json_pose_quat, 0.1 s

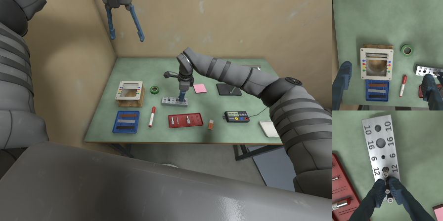R 530 2 58, 0 0 -100, 100 9 0, 6. L 614 293 336, 0 0 -100, 6 -100 0, 124. Camera 89 13 593, 53 10 -84, 18 -98 0
{"right": {"position": [0.530, 0.002, 0.058], "rotation": [0.002, 0.676, 0.737, 0.000], "gripper": 0.006}, "left": {"position": [0.614, 0.293, 0.336], "rotation": [0.000, 1.000, 0.030, 0.000], "gripper": 0.124}}

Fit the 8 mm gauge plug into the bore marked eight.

{"right": {"position": [0.530, 0.002, 0.050], "rotation": [0.001, 0.676, 0.737, 0.000], "gripper": 0.000}}
